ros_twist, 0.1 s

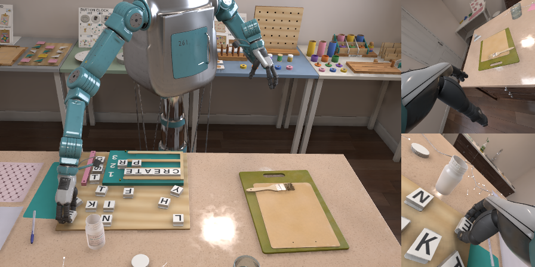R 326 -699 33, 0 0 -100, 66 -75 0, 32, tips 15 24 124, 21 71 125, 4 72 125. L 368 180 290, 0 0 -100, -100 0 0, 96, tips 15 12 123, 21 -106 124, 4 -106 125. Base. Camera 1261 -1027 960, -60 59 -54, 67 74 5

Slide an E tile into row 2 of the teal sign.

right_twist: {linear: {x: -0.015, y: 0.019, z: 0.102}, angular: {x: 0.00, y: 0.00, z: 0.31}}
right_gripper: {position: 0.017}
right_thumb: {thumb_x: 0.000, thumb_y: 0.000, thumb_z: 0.000}
right_index: {index_x: 0.000, index_y: 0.000, index_z: 0.000}
right_middle: {middle_x: 0.000, middle_y: 0.000, middle_z: 0.000}
left_twist: {linear: {x: 0.000, y: 0.000, z: 0.000}, angular: {x: 0.00, y: 0.00, z: 0.00}}
left_gripper: {position: 0.096}
left_thumb: {thumb_x: 0.000, thumb_y: 0.000, thumb_z: 0.000}
left_index: {index_x: 0.000, index_y: 0.000, index_z: 0.000}
left_middle: {middle_x: 0.000, middle_y: 0.000, middle_z: 0.000}
cmd_vel: {linear: {x: 0.000, y: 0.000}, angular: {z: 0.00}}
